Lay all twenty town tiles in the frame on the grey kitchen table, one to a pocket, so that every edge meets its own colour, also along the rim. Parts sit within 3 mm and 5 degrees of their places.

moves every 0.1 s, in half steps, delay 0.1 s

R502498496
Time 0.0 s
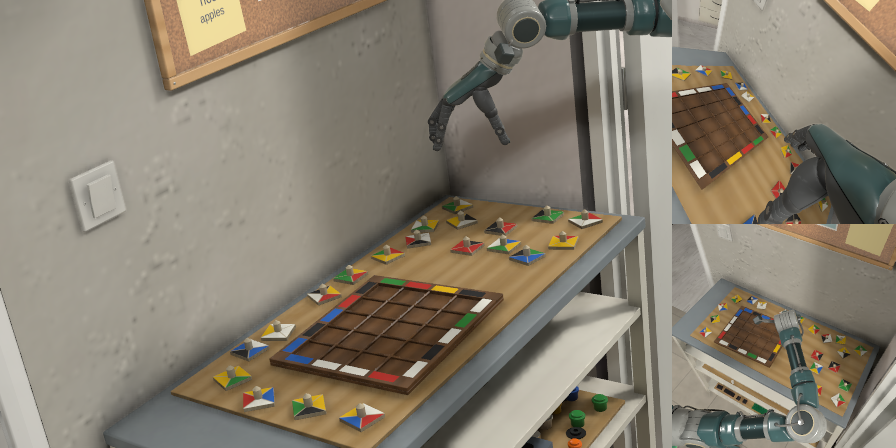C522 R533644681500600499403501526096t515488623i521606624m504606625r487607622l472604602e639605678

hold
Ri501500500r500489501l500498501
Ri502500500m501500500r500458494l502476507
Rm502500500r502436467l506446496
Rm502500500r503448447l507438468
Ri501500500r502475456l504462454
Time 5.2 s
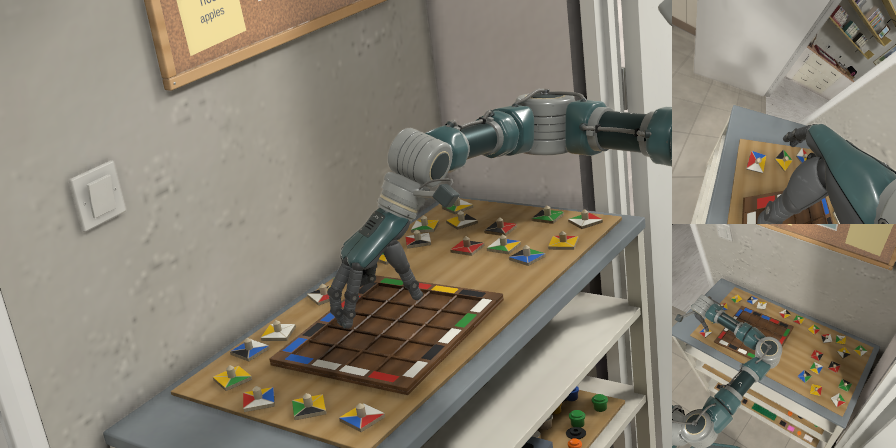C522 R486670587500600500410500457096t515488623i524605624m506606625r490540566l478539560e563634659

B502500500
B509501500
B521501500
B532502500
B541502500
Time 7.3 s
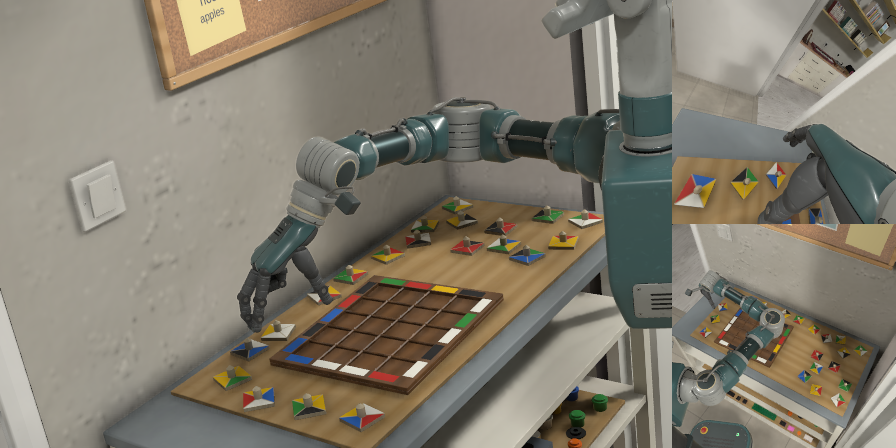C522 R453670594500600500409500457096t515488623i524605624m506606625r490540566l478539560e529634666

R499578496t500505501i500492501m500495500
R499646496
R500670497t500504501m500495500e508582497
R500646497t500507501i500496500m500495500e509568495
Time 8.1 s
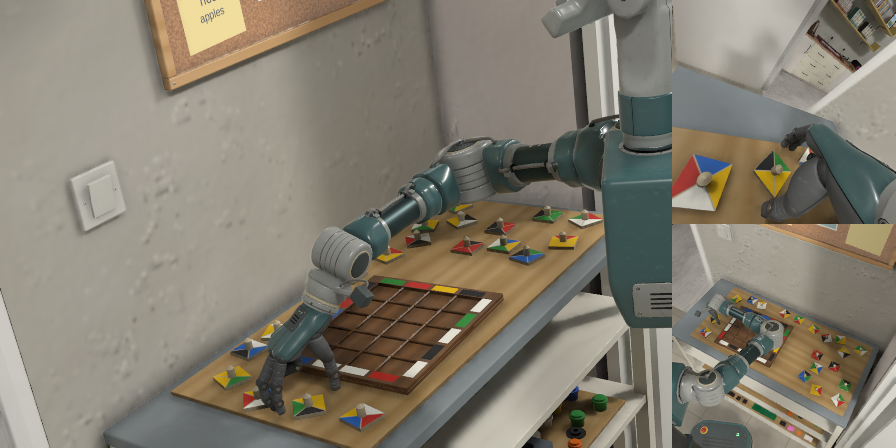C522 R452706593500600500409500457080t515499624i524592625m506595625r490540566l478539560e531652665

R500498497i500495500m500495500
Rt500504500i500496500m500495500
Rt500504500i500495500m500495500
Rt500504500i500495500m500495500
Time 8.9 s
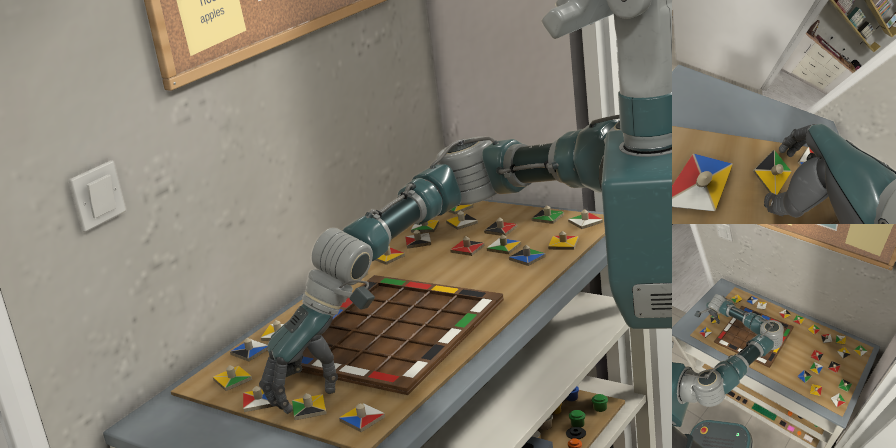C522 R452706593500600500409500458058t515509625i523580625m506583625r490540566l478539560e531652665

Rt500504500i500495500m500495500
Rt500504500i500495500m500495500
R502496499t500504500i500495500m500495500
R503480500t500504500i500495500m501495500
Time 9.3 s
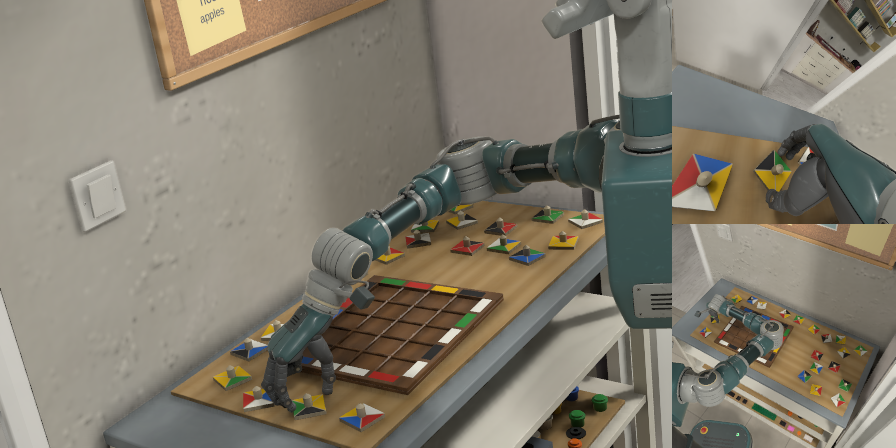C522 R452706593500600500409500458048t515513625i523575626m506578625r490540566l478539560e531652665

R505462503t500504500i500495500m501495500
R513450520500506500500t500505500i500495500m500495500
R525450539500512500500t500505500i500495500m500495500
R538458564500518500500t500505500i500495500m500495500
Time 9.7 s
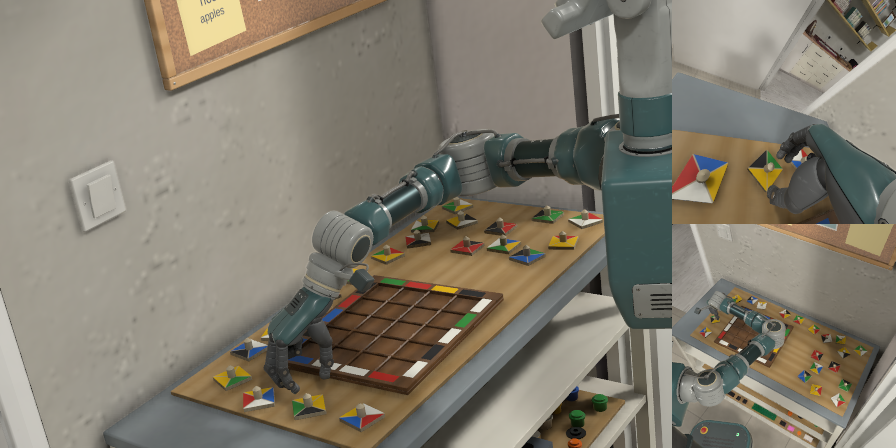C522 R454697598500600500408500461035t515519625i523568626m506571625r490540566l478539560e534648669

R550470583500526500500t500505500i500495500m500495500
R559486601500532500500t500505500i500494500m500495500e585484560
R565496609500534497500t500505500i500494500m500495500
R566500613500536497500t500505500i500494500m500495500
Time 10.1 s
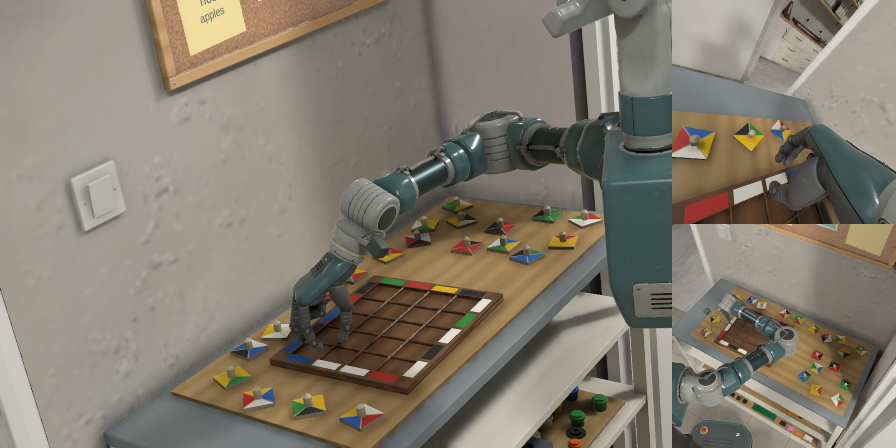C522 R464693615499600500402499478025t515524625i524562626m506565625r490540566l478539560e546645678

R566500613502536499500t500505500i500494500m500495500
R564498615500536500500t500506500i500494500m500495500
R565500612500536500500t500506500i500494500m500495500
R559502604502534499500t499506500i500494500m500495500
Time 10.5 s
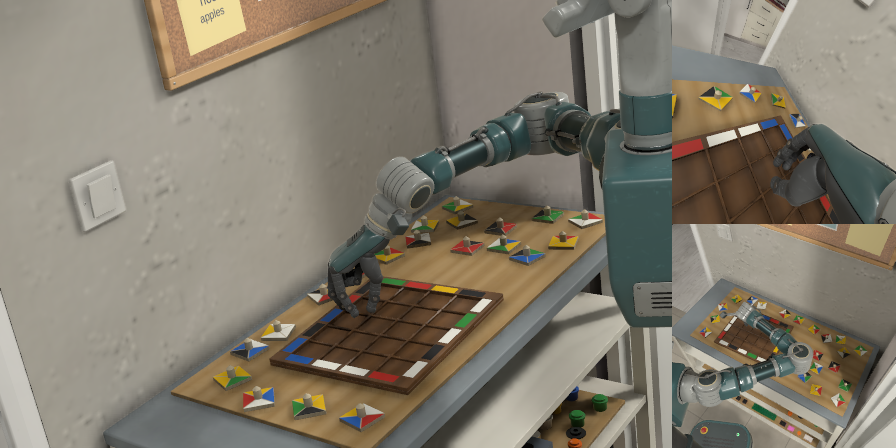C522 R477693640500600499400500504012t516530625i524555626m506559625r490540566l478539560e567643688

R553504591502530499500t499506500m500495500
R541514572502524499500t500506500m500494500
R532524554500518500500t500506500m500495500
R520530532500510500500t500506500
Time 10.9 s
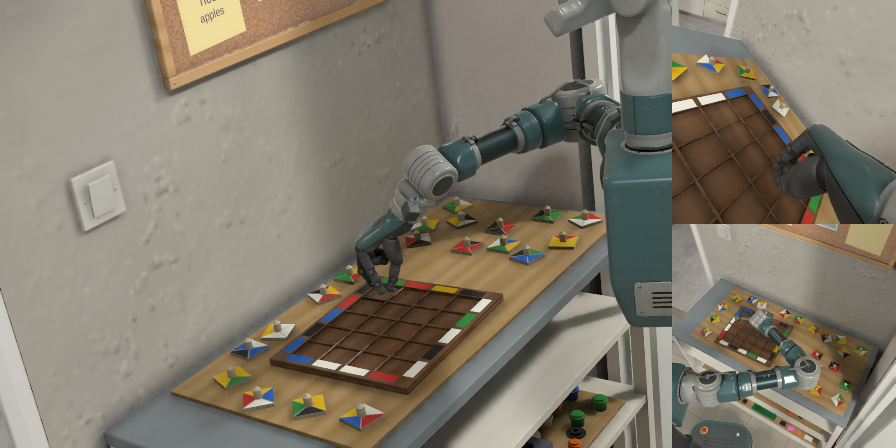C522 R486696658500600500403500524000t515537625i524550626m506553626r490540566l478539560e584641691

R510526515t500502499m500499499
R502516503t501506498i499498499m500497499r500501498l501501499
R502506499502500499500t501506498i499497499r500500497l501501498
Rt501508497i499497498m499496498r500500497l501500497
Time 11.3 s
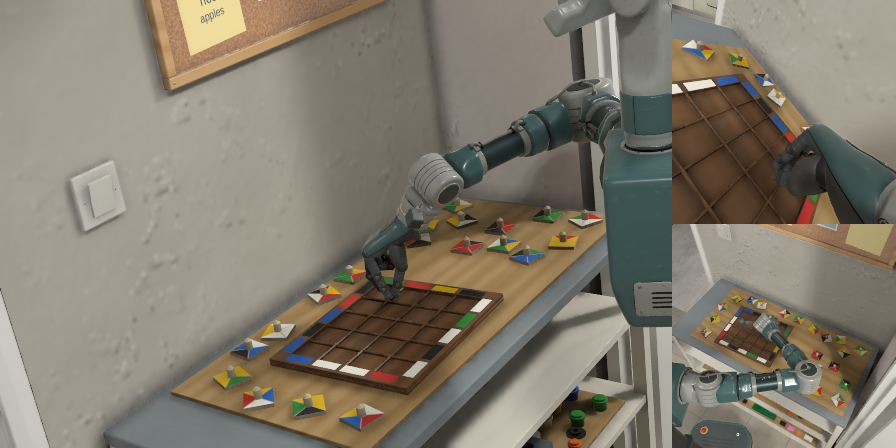C522 R488700662500600500404500527000t515540624i523550626m507550625r490540565l479539559e588641691

Rt500504499i500498499m499498499r500500497l500500497
Rr500500497
Rr500501498l500501498
Rr500501498
hold
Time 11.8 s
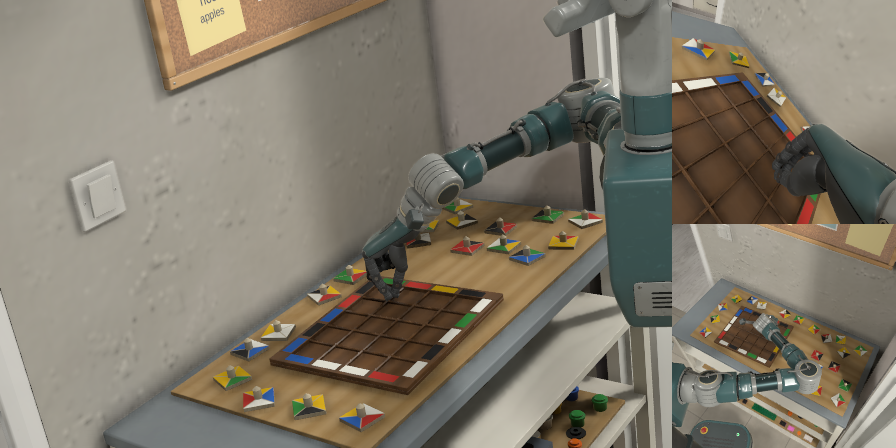C522 R488700662500600500404500527000t515541624i524550625m506550625r490541561l479540555e588642691

hold
R501492494t500499500i500503501m501503500r500500501l500499501
R498486491t500491500i501512501m501512500r500500502l500500502
R489480476500498500500t500485500i501516500m500516500l500500503e483492501
R477480454500496500500t500486500i500516500m500515500r500500502
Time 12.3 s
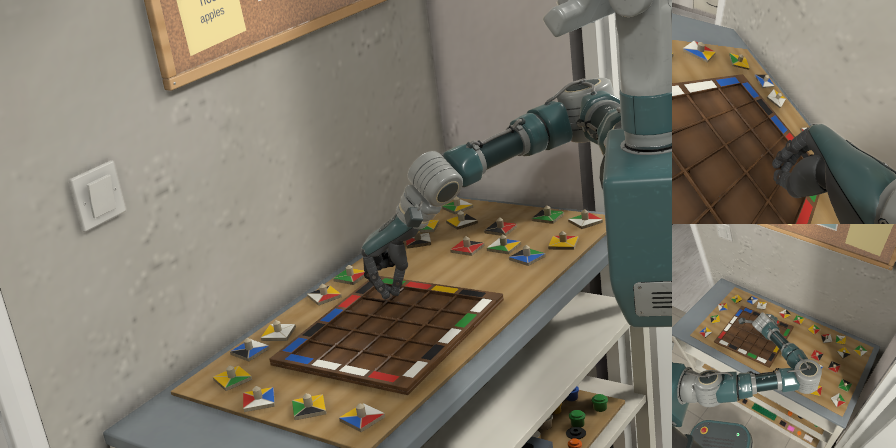C522 R487698660500600500404500527010t515534624i525559626m507560625r490541562l478540557e586641691

R463482430500492500500i499509499r500500502
R454488412500490500500r500500502l500500501
R444494396501488502500r500500502
R440498387500486500500r500500502
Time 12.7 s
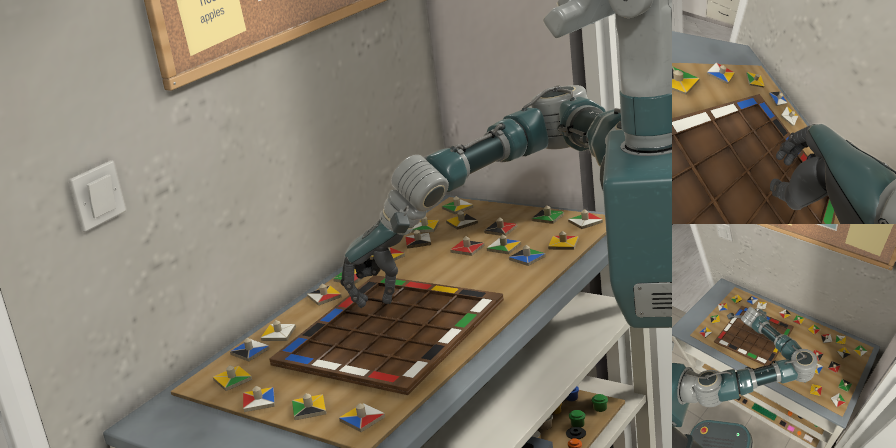C522 R478696643500600500402500520028t515526624i524568625m506568625r490541565l478540558e570643688

R437500381500486500500l501499501e388514461
R437498381500486500500e389510452
R439498380501486502500e393508444
R439500383501486502500
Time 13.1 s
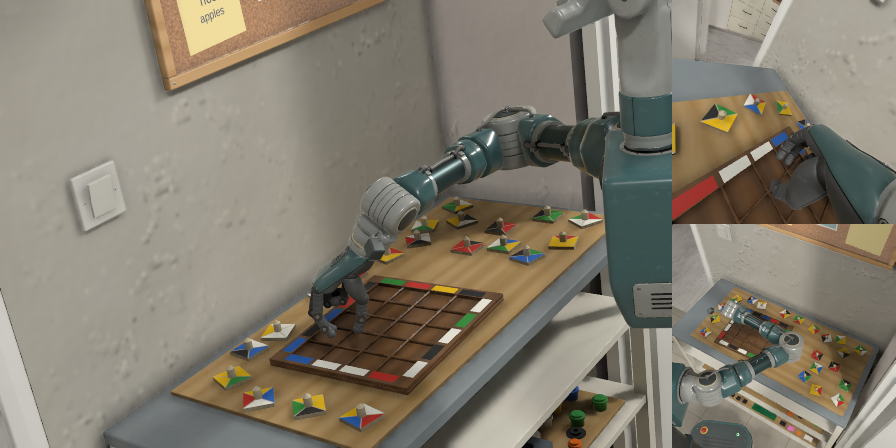C522 R465696618500600500401500510028t515525624i524568625m506568625r490541566l479539559e546646679

R443500392500488500500
R450502404500488500500
R461508424498490501500
R471514444500492503500
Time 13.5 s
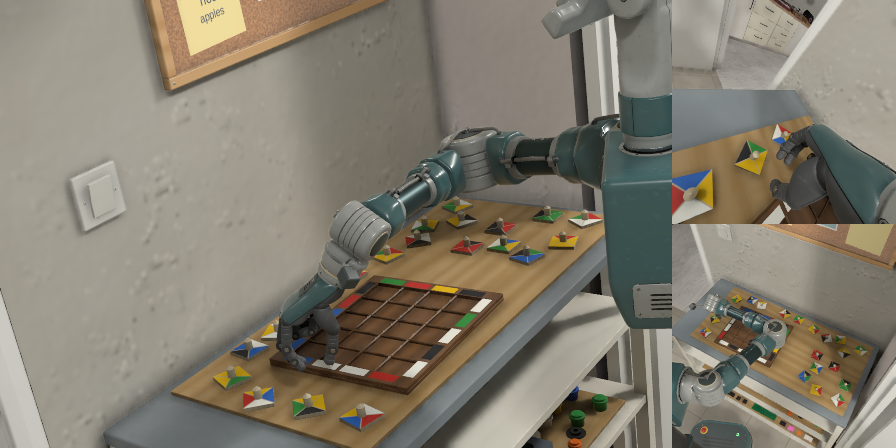C522 R456696600501600500400501502028t515525624i524568625m506568625r490541566l479539559e533648668

R483516465
R492514481
R498510491
Re500498500
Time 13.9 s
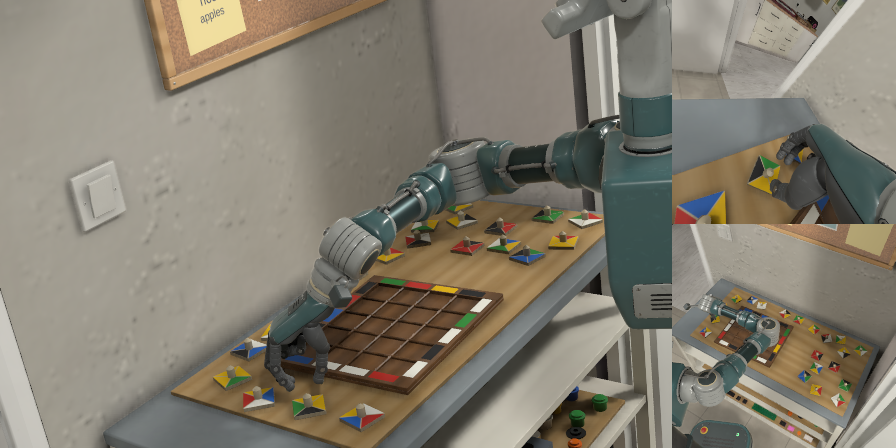C522 R452699594500600500400500500028t515525624i524568625m506568625r490541566l479539559e527650662

hold
hold
hold
R502512496t500503500i500498500m500497500
R502524493t500505500i500496500m500495500
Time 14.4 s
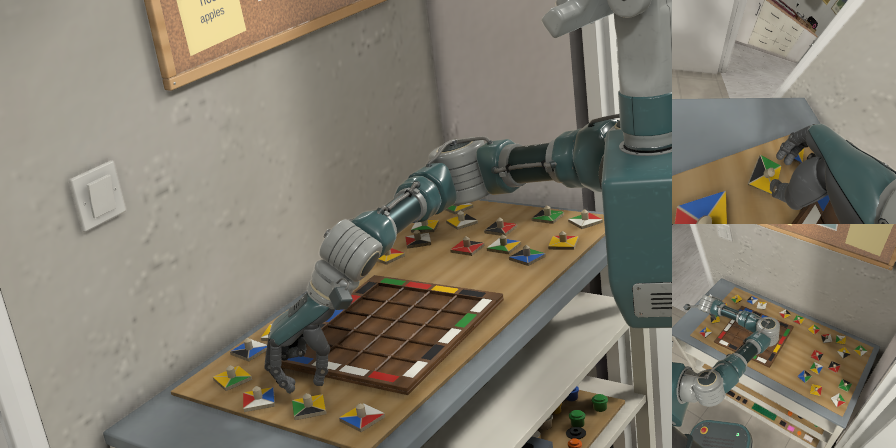C522 R452700594500600500400500500028t515525624i524568625m506568625r490541566l479539559e527650662

R502528493
R500522497t500504500i500496500m500495500
R500514497t500504500i500496500m500495500
Ri500496500m500495500
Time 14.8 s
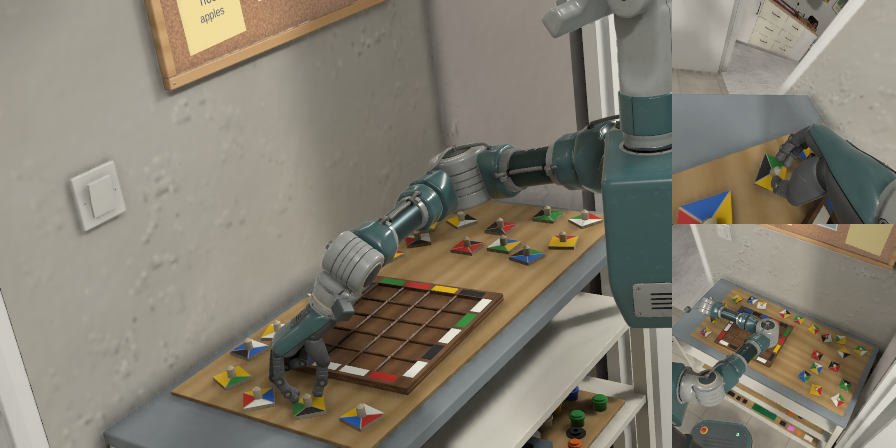C522 R452704593500600500400500500019t515530624i524564625m506563625r490541566l479539559e527653661

R500500497t500504500i500496500m500495500
R502500499t500504500i500496500m500495500
Rt500504500i500496500m500495500
Rt500502500i500496500m500495500
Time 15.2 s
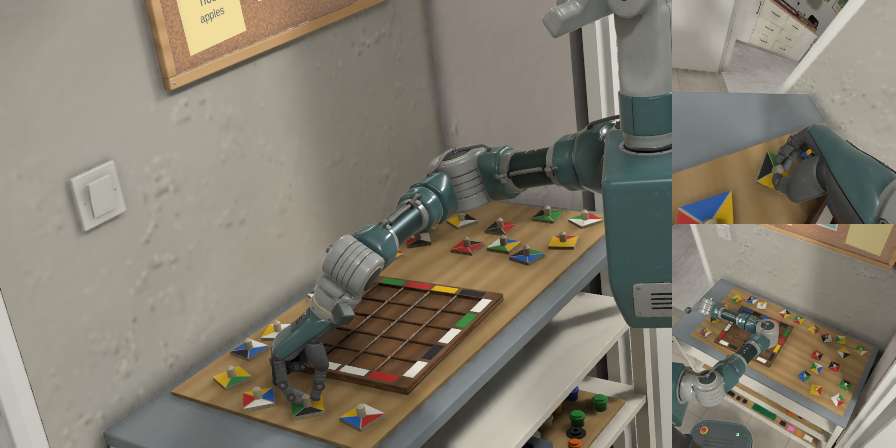C522 R452705593500600500400500500008t515535624i524559625m506556626r490541566l479539559e528653661

R503496498t500503499i500499500m500499499
R503480500t500508497i499498499m500498498r500500498l500500498
R505462503r500500497
R513448520500504500500t501508498i499496499m499496499l501500497
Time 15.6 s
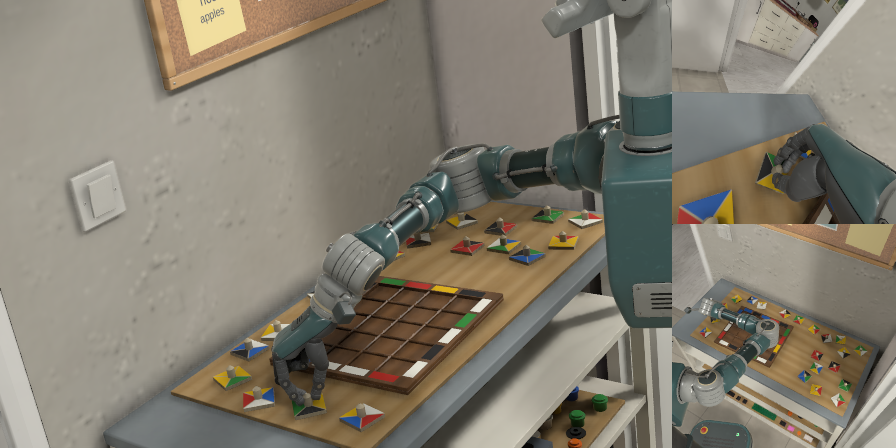C522 R452703593500600500400500500006t515536624i524559626m507555625r490541565l479539558e528652662

R525448539500510500500i499495499r500500497e522468531
R538456564500520500500r500500497l501501498
R549470581500526500500i499494498l500500498
R556484598499532498500t500506498m500499499r500500497l500500498
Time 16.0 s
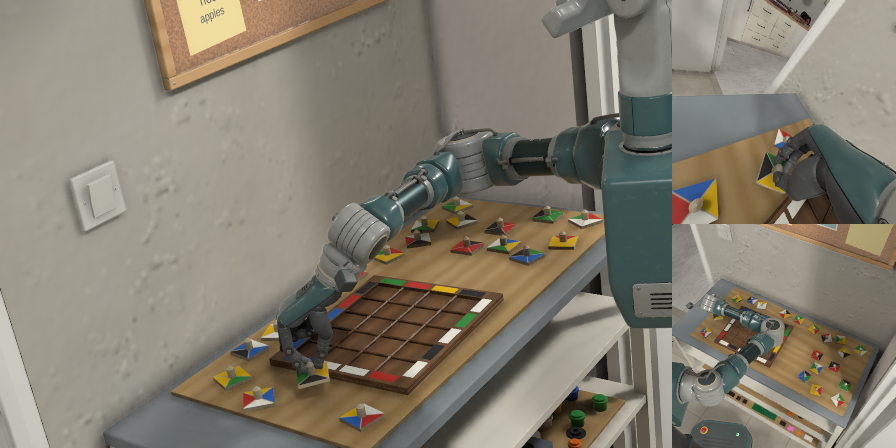C522 R458694603499600500400499510004t515537624i524559626m506553625r490541561l479540556e536647671

R564494607500534497500e580488560
R566500613502536499500r500501498l500501498
R566498613502536499500
R565498612502536499500
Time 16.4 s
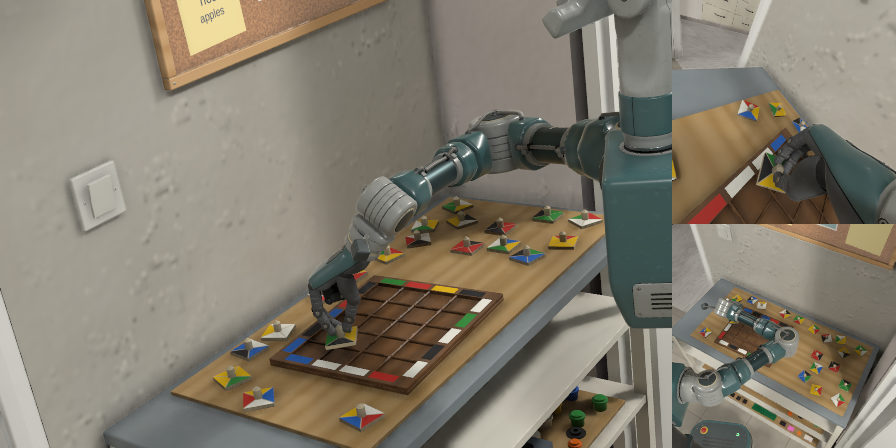C522 R470692627500600500406500534004t515537624i524558626m506554625r490541559l479540553e553645682

R564500610502536499500r499501499l500501499
R559502601500534500500
R553504591500530500500e577486521
R543514571502524499500e564488516
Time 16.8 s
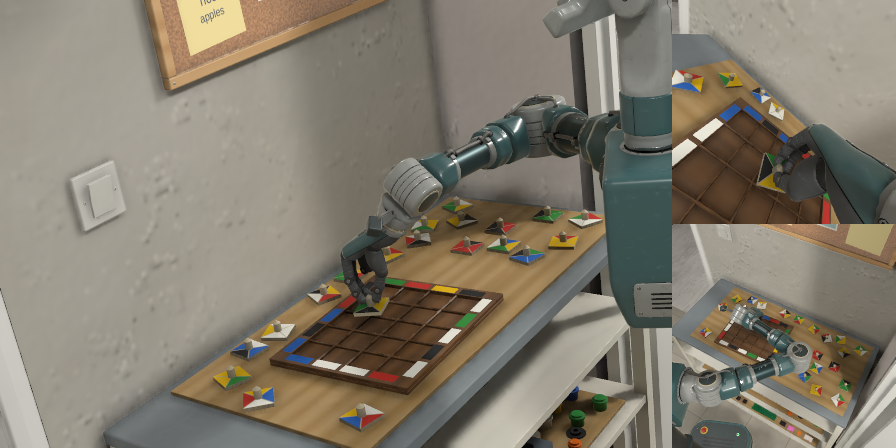C522 R481693647500600500416500554004t515537624i524558626m506554625r490542558l478541552e568644688

R532524551502516499500
R519530531502510499500
R510526515
R505516503
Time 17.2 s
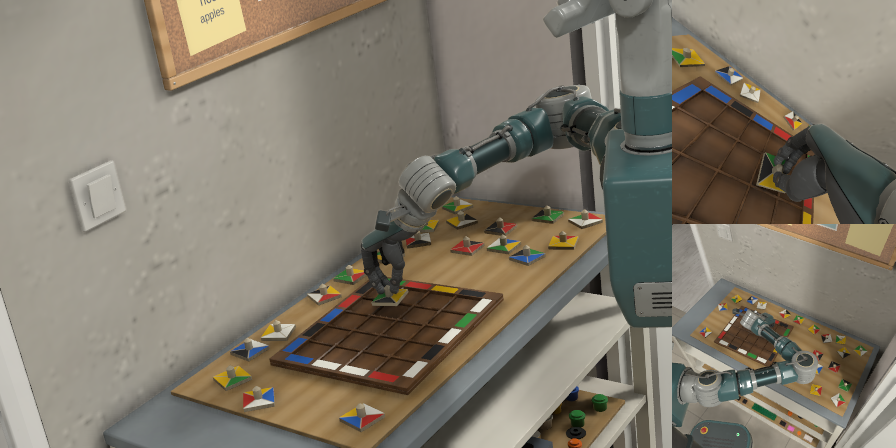C522 R488697659500600500424500564004t515537624i524558626m506554625r490542558l478541552e577643690

R502506499
R500500497
hold
hold
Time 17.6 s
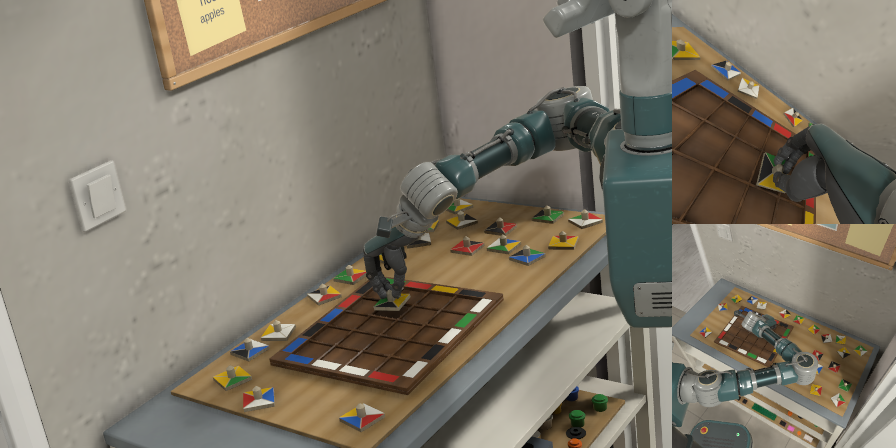C522 R488699660500600500424500565004t515537624i524558626m506554625r490542558l478541552e578643690

R502506499501510504500
R502512499502520509500
R502518499501516507500
R500516497
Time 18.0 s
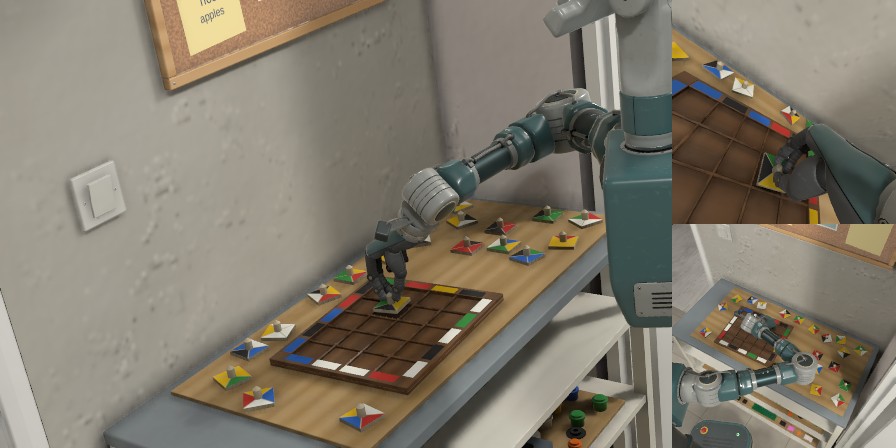C522 R488701660496600501430497571004t515537624i524558626m506554625r490542558l478541552e577644690

R500512497
hold
Rt502506498i499494497m501500500
hold
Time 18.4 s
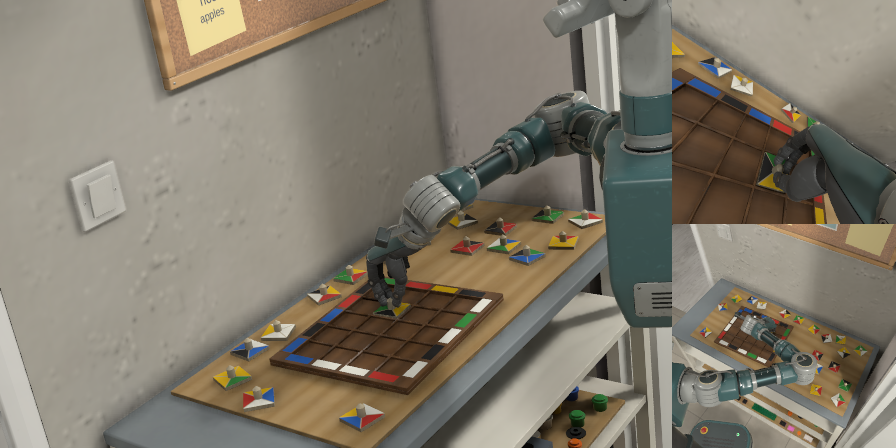C522 R488703660496600501430497572004t515536624i524558625m506554625r490542558l478541552e577646690

R502500499
hold
hold
hold
